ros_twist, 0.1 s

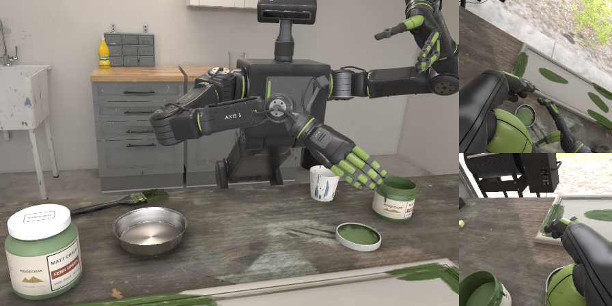R 549 3 948, -4 76 -65, 100 7 2, 96, tips 15 -32 110, 21 126 111, 4 127 112, -13 127 108, -30 122 87. L 469 106 1201, 19 -86 -47, -85 -38 36, 96, tips 15 12 123, 21 -106 124, 4 -106 125, -13 -107 122, -28 -104 102. Camera 1247 -472 1251, -91 22 -34, 22 97 4

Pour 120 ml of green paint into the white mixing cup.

right_twist: {linear: {x: -0.042, y: 0.158, z: -0.084}, angular: {x: -0.02, y: 0.06, z: 0.28}}
right_gripper: {position: 0.096}
right_thumb: {thumb_x: 0.000, thumb_y: 0.000, thumb_z: 0.000}
right_index: {index_x: 0.000, index_y: 0.000, index_z: 0.000}
right_middle: {middle_x: 0.000, middle_y: 0.000, middle_z: 0.000}
right_ring: {ring_x: 0.000, ring_y: 0.000, ring_z: 0.000}
right_little: {little_x: 0.000, little_y: 0.000, little_z: 0.000}
left_twist: {linear: {x: 0.000, y: 0.000, z: 0.000}, angular: {x: 0.00, y: 0.00, z: 0.00}}
left_gripper: {position: 0.096}
left_thumb: {thumb_x: 0.000, thumb_y: 0.000, thumb_z: 0.000}
left_index: {index_x: 0.000, index_y: 0.000, index_z: 0.000}
left_middle: {middle_x: 0.000, middle_y: 0.000, middle_z: 0.000}
left_ring: {ring_x: 0.000, ring_y: 0.000, ring_z: 0.000}
left_little: {little_x: 0.000, little_y: 0.000, little_z: 0.000}
